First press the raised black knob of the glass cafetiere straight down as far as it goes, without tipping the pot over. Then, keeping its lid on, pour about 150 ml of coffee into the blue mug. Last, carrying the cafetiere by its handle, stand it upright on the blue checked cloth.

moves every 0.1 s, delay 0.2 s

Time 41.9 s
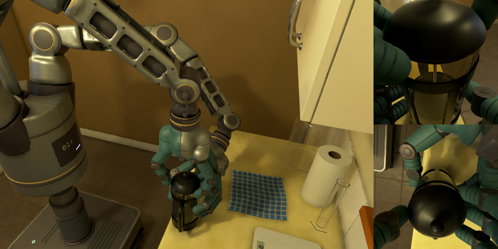C536 R504657392500600500599500486091t500442731i537550734m500561734r463546734e413504394 L504687393452545425416500554088t500558732i537444735m500442735r463443735e479584522

hold
hold
hold
R499504501
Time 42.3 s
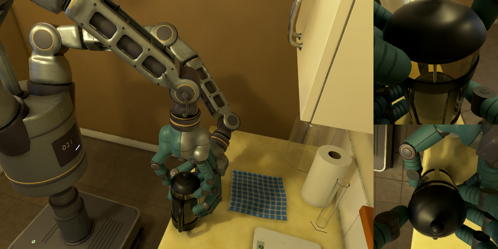C536 R504658392500600500599500486091t500441731i537550734m500561734r463546734e413505394 L504687393452545425416500554088t500558732i537444735m500442735r463443735e479584522

hold
hold
hold
R499502500t500514498i500492499m500492499r500493499
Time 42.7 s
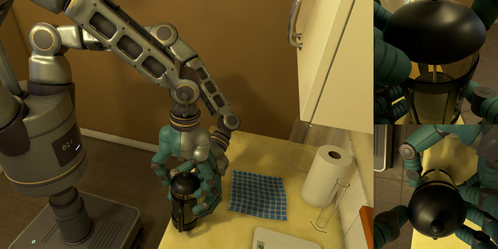C536 R504658392500600500599500486091t500442731i537550734m500561734r463546734e413505394 L504687393452545425416500554088t500558732i537444735m500442735r463443735e479585522

R499501500t500505500i500497500m500497500r500497500
R499500501t500499500i500501500m500501500r500501500
Rt500499500
R499499501t500499500i500502500m500502500r500502500
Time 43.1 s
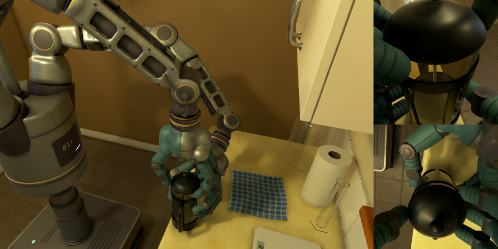C536 R504658392500600500599500486093t500441732i537550734m500561734r463547734e413505394 L504687393452545425416500554088t500558732i537444735m500442735r463443735e479584522

Rt500498500i500502500m500503500r500502500
Rt500494500i500508500m500506500r500508500
Rt500488500i500516500m500511500r500518500
Ri500515500r500520500 L499500501
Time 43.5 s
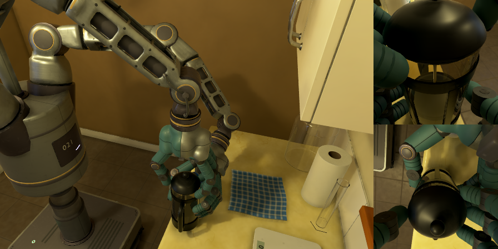C536 R504658392500600500599500486097t500439732i537552734m500564734r463549734e413505395 L504687393452545425416500554088t500558732i537444735m500442735r463443735e479584523

R499497499t500494500m500505500r500513500
Rm500499500
Rm500497500
Ri500501500m500496500
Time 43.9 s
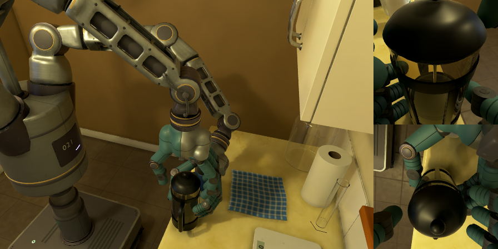C536 R504657392500600500599500486116t500429732i537567734m500573734r463568734e413504395 L504687393452545425416500554088t500558732i537444735m500442735r463443735e479584523

hold
hold
R499495500 Lt500489498i500505499m500506499r500506499
R499491500 L498499500t500504500i500494500m500496500r500495500
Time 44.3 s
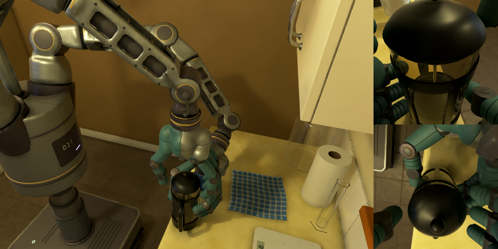C536 R504657392500600500599500486113t500429732i537568734m500570734r463568734e413504394 L505687393452545425416500554088t500558732i537444735m500442735r463443735e479584523

R499484500 Lt500514500i500486500m500488500r500487500
R498480500 L498498500t500516500i500485500m500488500r500486500
R499477500 Lt500514500i500490500m500490500r500490500
R499477501 L499496500t500506500m500496500r500497500
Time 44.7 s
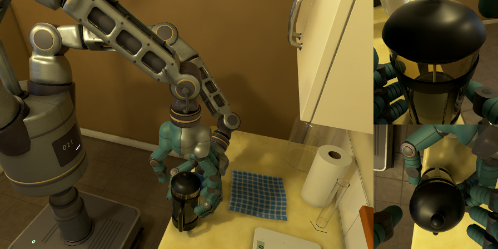C536 R504653392500600500599500486113t500429732i537568734m500569734r463568734e412503395 L504687393452545425416500554101t500565732i537435735m500435735r463435735e479584523

R499476501 Lm500499500
R499478500 L499498500
R498483500
R499488500
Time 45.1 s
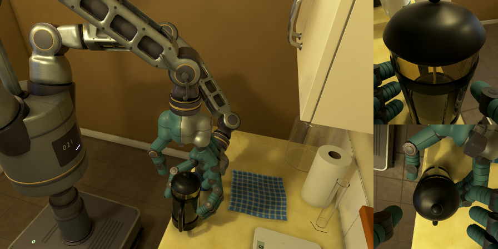C536 R504644392501600500599499486113t500429732i537568734m500569734r463568734e408499395 L505687393452545425416500554116t500574732i537429735m500429735r463429735e479584523

R499493500
hold
hold
hold
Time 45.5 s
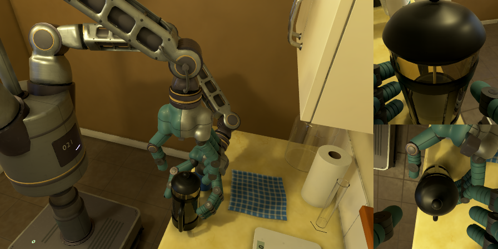C536 R504640392500600500599500486113t500429732i537568734m500569734r463568734e406498395 L504687393452545425416500554116t500574732i537429735m500429735r463429735e479584523

R497499498502502499500t500506500i500494500m500494500r500494500 L501495504
R494498495505504498500t500511500i500489500m500489500r500489500 L504493509
R491498490509506497500t500512500i500488500m500488500r500488500 L508489515
R489497487512508496500t500512500i500488500m500488500r500488500 L511486519
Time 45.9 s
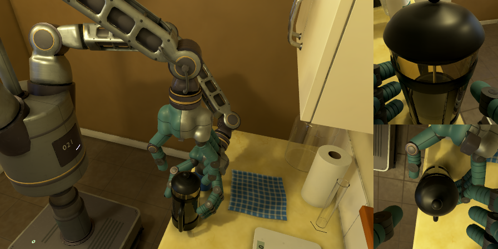C536 R504641392501600501599499484108t500431732i537566734m500567734r463566734e406498394 L505686394452545425416500554116t500574732i537429735m500429735r463429735e479584523

R487498484514511495500t500512500i500488500m500488500r500488500 L513483522
R486498485515512495500t500512500i500488500m500488500r500488500 L513483523
R486499485515511494500t500512500i500488500m500488500r500488500 L515481525501499500500
R487499485515511494500t500512500i500488500m500488500r500488500 L518477530
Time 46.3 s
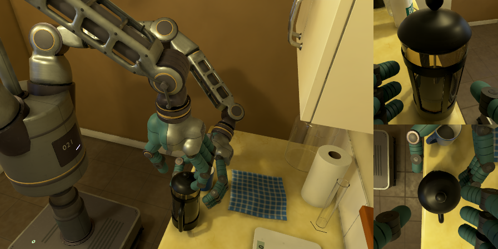C536 R500640387508598517596497472079t500445732i537551735m500552734r463551734e399496384 L510681402452545425416500554116t500574732i537429735m500429735r463429735e479580527

R486500485514511494500t500512500i500488500m500488500r500488500 L520472534502497499500e498487517
R486500485514511494500t500512500i500495500m500489500r500490500 L521469537503497499500
R486501486515511493500t500505499i500498500m500498500r500498500 L519470541503496498500
R486502485515511492500t500501500i500498500m500499500r500499500 L517472544502495499500
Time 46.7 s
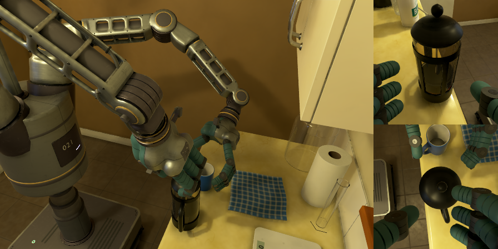C536 R496641382519593533590497457050t500459732i537536735m500537734r463536734e389496370 L518672415455548424414500551116t500574732i537429735m500429735r463429735e477574534

R485504485514511492500t500501500i500499500m500499500 L514478548502495499500
R486505486513512491500t500508498i500496499m500495499r500495499 L511482551502495499500
R486507487513512491500t500502500i500498500m500498500r500498500 L507487553502494500500
R485508487513511490500t500503500i500498500m500499500r500498500e477518466 L504490554502494500500
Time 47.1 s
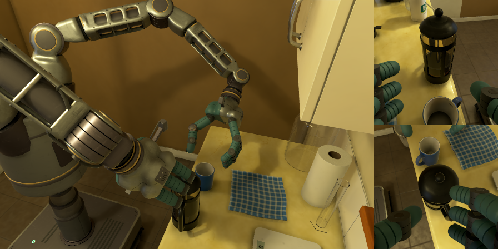C536 R491642376534582545582497443043t500463732i537535734m500534734r463534734e378499357 L526662433462552423410500544116t500574732i537429735m500429735r463429735e473562546

R486509487512511490500t500507498i500495499m500496499r500496499e479520468 L502493555502494500500
R486511488512511489500t500501500i500499500m500499500r500499500e481521469 L501494554501494500500
R486513490512511489500t500498501r500501501e483525469 L500495555501493500500
R487514489511511488500r500502501e480530465 L500495555502494500500
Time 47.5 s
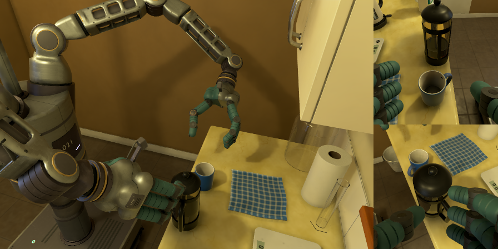C536 R487645371552569551572497430034t500469730i537531734m500531734r463530734e367503345 L528659455471555421406500535116t500574732i537429735m500429735r463429735e466553561

R487515489510512488500 L500495555502494500500
R487516490510512488500 L500495554502494500500
R488517491510511487500 L500496554502494500500
R489517491509511487500 L500495553502494500500
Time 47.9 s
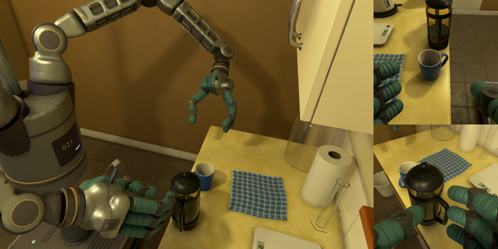C536 R483651367570552550559497419037t500466732i537532734m500531734r463532735e358514332 L529658478480556420403500525116t500574732i537429735m500429735r463429735e458546574

R489517492509511487500 L500496547501494500500
R490516493508511488500 L499497539501495500500
R492512495506508491500 L499498527
R495508497504506494500 L500497517501499501500
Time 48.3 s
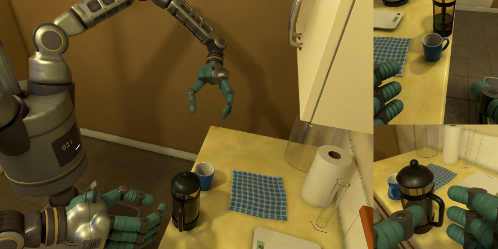C536 R480657363584533543546499411037t500466732i537532734m500531734r463532735e347532318 L530656499488558419401501515116t500574732i537429735m500429735r463429735e450542583

R498503499502503497500
R499500500501501499500 L499499502
R499498500
hold
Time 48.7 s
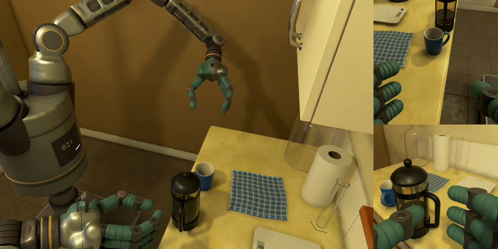C536 R478660361589524538540500408037t500466732i537532734m500531734r463532735e342546312 L530656505489559420401500513116t500574732i537429735m500429735r463429735e448541586

R499499500t500503500i500498500m500498500r500497500
R501503501t500505500i500496500m500496500r500495500
R504508502r500495500
R509516503500499500500t500504500i500496500m500496500
R514523504500498500500t500504499i500499500m500499500r500498499
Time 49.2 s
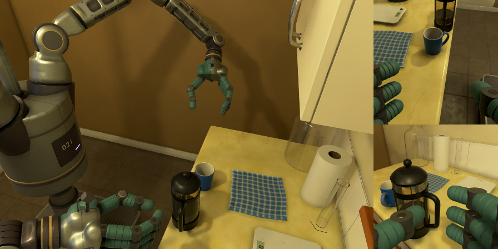C536 R479661361589524538540500408034t500468732i537530734m500530734r463529735e343546312 L530656505489559420401500514116t500574732i537429735m500429735r463429735e448541586

R516528505t500501500i500499500r500499500
R516529506500499500500t500503499m500499500r500498499
R516526506500499500500t500506498i500497499m500497499r500496499
R516522506t500501500i500501500m500501500r500500501
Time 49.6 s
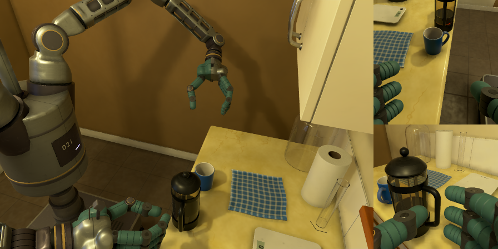C536 R484670363588524541542500409027t500472731i537527734m500527734r463526734e349556309 L530656505489559420401500514116t500574732i537429735m500429735r463429735e448541586

R516515507t500498501i500499501m500500501r500501501
R516510508i500500501 L499498500
R516505508
R515503508
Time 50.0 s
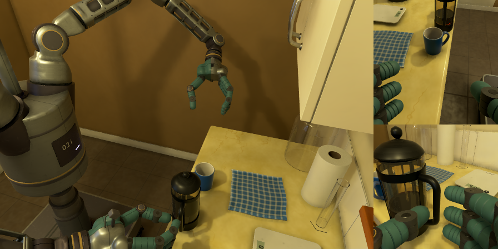C536 R492680365588523543544500410024t500474731i537527734m500526734r463525735e356568309 L530656505489559420401500514116t500574732i537429735m500429735r463429735e448541586

R512502506
R508502504
R504500502
hold
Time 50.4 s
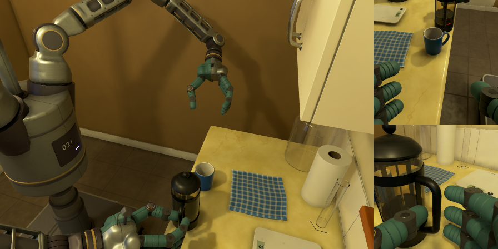C536 R498682368588524542543500410026t500472732i537526735m500526735r463525735e361571309 L530656505489559420401500514116t500574732i537429735m500429735r463429735e448541586

hold
hold
R499498500t500505500i500495500m500494500r500495500
hold
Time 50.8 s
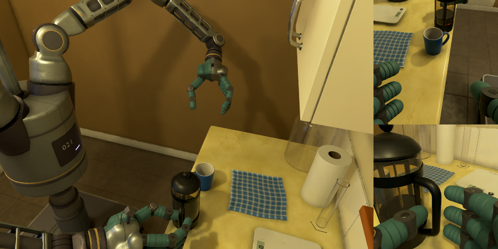C536 R500683369588524542543500410026t500472732i537526735m500526735r463525735e362572309 L530656505489559420401500514116t500574732i537429735m500429735r463429735e448541586

Ri500495500m500494500r500494500
Rt500505500i500495500m500494500r500494500
R499498500t500505500i500495500m500494500r500494500
Ri500495500m500499500r500494500
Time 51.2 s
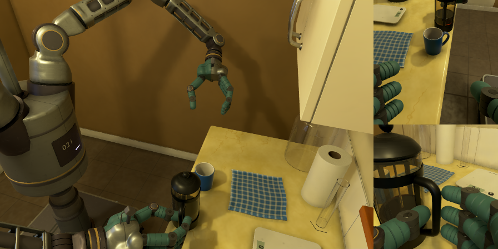C536 R500683369588524542543500410015t500477732i537521735m500520735r463520735e362572309 L530656505489559420401500514116t500574732i537429735m500429735r463429735e448541586

R499498501t500499500i500494500r500500499
Rt500499500i500494500m500500499
Ri500494500
Rt500502499i500499499m500498499r500498499
